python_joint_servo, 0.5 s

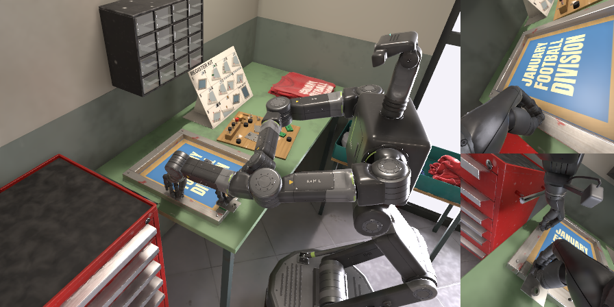R joints 77 0 -94 87 37 -87 106, 479 114 59, 3 14 -99, 97 -23 0, 0, tips 12 46 122, 21 45 122, 4 53 124, -14 59 122, -27 52 110. L joints 76 6 -66 27 83 -65 -47, 653 94 40, -7 14 -99, -49 86 16, 0, tips 13 -44 123, 21 -45 123, 5 -48 124, -12 -51 122, -28 -88 110. Torso joints 288. Base. Camera 336 986 975, 12 -78 -61, -98 -19 5
right.servo_j([1.345, 0.006, -1.636, 1.520, 0.643, -1.514, 1.857])
right.gripper.move(0.000)
right.move_thumb(0.012, 0.046, 0.122)
right.move_index(0.021, 0.045, 0.122)
right.move_middle(0.004, 0.053, 0.124)
right.move_ring(-0.014, 0.059, 0.122)
right.move_little(-0.027, 0.052, 0.110)
left.servo_j([1.331, 0.105, -1.145, 0.465, 1.441, -1.134, -0.825])
left.gripper.move(0.000)
left.move_thumb(0.013, -0.044, 0.123)
left.move_index(0.021, -0.045, 0.123)
left.move_middle(0.005, -0.048, 0.124)
left.move_ring(-0.012, -0.051, 0.122)
left.move_little(-0.028, -0.088, 0.110)
torso.move(0.288)
base.move(0.000, 0.000, 0.000)

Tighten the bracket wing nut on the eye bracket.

right.servo_j([1.352, 0.029, -1.636, 1.535, 0.651, -1.453, 1.776])
right.gripper.move(0.016)
right.move_thumb(0.015, 0.031, 0.125)
right.move_index(0.021, 0.062, 0.125)
right.move_middle(0.004, 0.062, 0.125)
right.move_ring(-0.013, 0.063, 0.122)
right.move_little(-0.027, 0.064, 0.110)
left.servo_j([1.311, 0.097, -1.144, 0.426, 1.442, -1.122, -0.857])
left.gripper.move(0.001)
left.move_thumb(0.021, -0.082, 0.098)
left.move_index(0.019, -0.026, 0.112)
left.move_middle(0.005, -0.038, 0.118)
left.move_little(-0.027, -0.087, 0.110)
torso.move(0.287)
base.move(0.000, 0.000, -0.001)
